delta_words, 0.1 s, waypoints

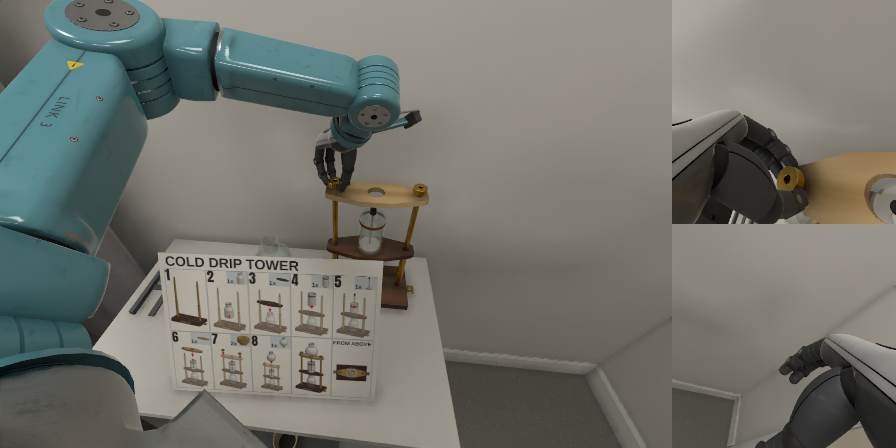R 706 254 107, 0 100 0, 55 0 84, 86, tips 15 -4 124, 24 97 126, 6 97 125. L -1 311 471, 0 100 0, 59 0 -81, 21, tips 16 -29 124, 24 -66 125, 6 -66 124. Base. Head 33 42. Camera 652, 0 67 74, 100 0 0

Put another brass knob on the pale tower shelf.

R down 1 tipaway 0 open 1t500499500i500501500m500500500 L away 1 tipnear 1 cw 52 close 15t499488497i499507499m500506499 B500500500 E495500
